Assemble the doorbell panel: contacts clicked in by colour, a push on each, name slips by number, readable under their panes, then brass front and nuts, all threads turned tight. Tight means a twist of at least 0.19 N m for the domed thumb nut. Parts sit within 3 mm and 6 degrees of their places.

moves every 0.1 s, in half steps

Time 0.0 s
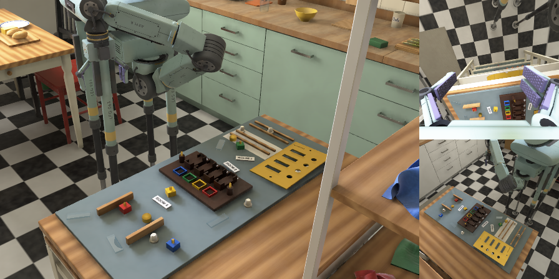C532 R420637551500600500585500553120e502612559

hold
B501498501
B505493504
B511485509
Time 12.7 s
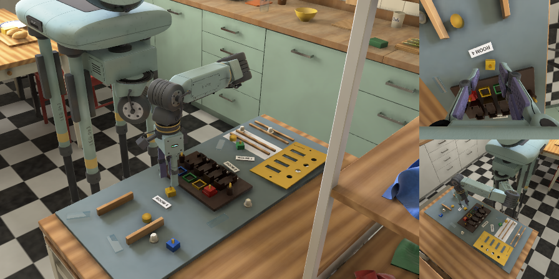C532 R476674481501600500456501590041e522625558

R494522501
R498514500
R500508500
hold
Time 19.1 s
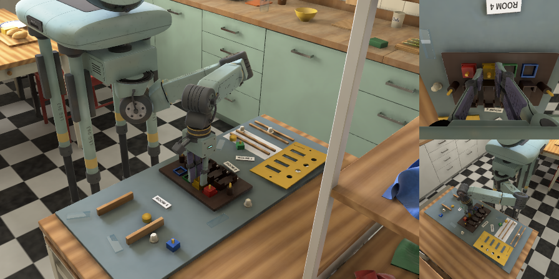C532 R496679488501600499432501574023e525630572

hold
R500506498
R500504498500500502500
hold
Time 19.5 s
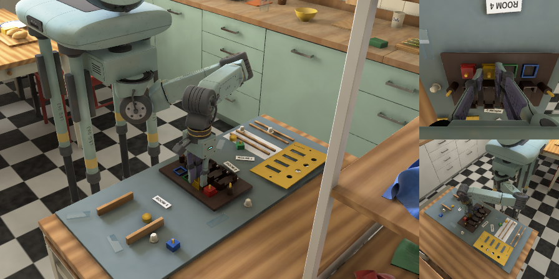C532 R496679488500600500432500573023e525630572

R500500498
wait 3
R500502498
hold
R500504498
hold
hold
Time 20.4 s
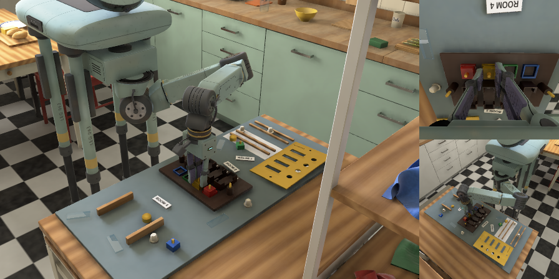C532 R496680488500600500432500573023e525630572

R500502498
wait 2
R500508498
R500512498
R500516498
R500520498
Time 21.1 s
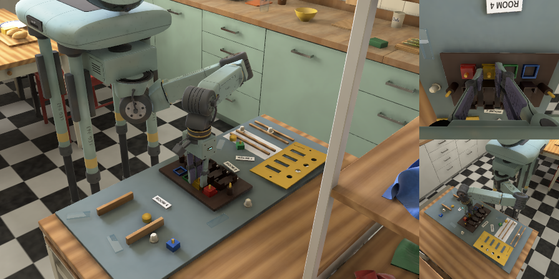C532 R496680488500600500432500573023e525630572

hold
hold
R500514498
R500508498500500500510
R500506498500500500508
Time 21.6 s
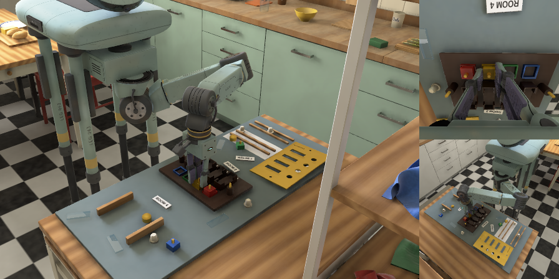C532 R496680488500600500432500573025e525631572

R500500498
hold
hold
hold
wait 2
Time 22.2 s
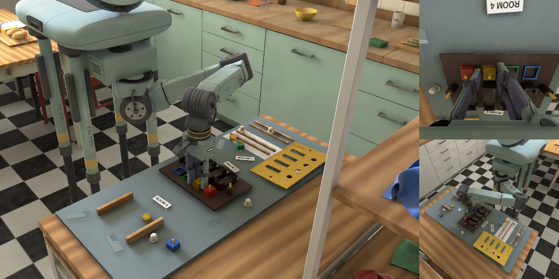C532 R496680487500600500432500573031e525631572

R500490500
R500480502
R503466505500498500500
R509458512500494500509
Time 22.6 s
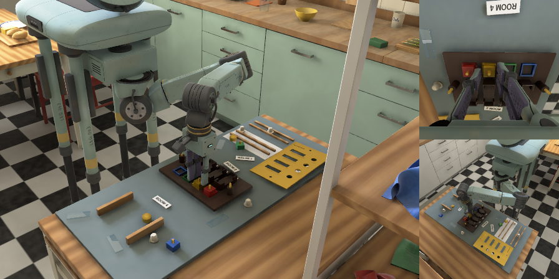C532 R496676488500600500432500573031e524629572

R519454531500484500500
R530458551500474500500
R542470571500464500500
R554482588500454500500
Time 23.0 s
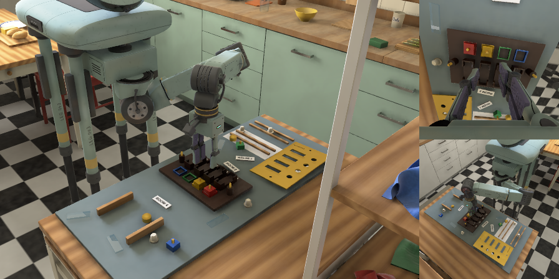C532 R502668498500600499420501560040e522626584

R564494603500446502500
R565500609502444502500
R568500612502444500500
R567502610502444500500e447504602
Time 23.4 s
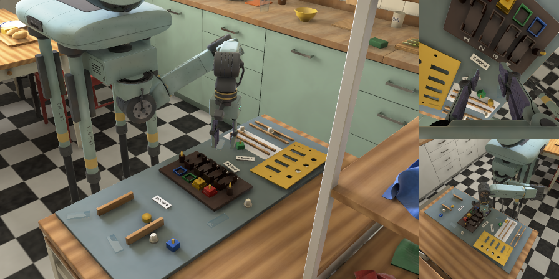C532 R516667520500600499403500523040e514627608

R562508603502448500500
R554516588502454500500
R544524568502464500500
R532528550502474500500
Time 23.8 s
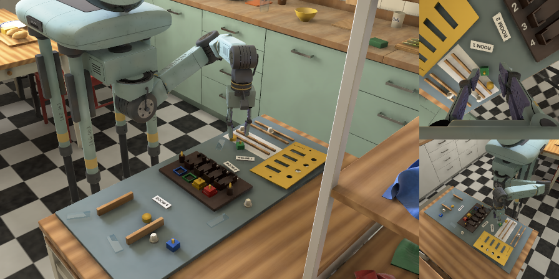C532 R527670540499600499401499489040e504630624

R516530527502486500500
R506528511
R502522502
R500514500
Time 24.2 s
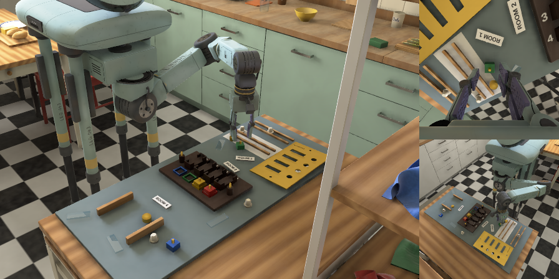C532 R530675544499600500401499483040e503633627

hold
hold
R500500500
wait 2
R500508500500500500492
R498516502
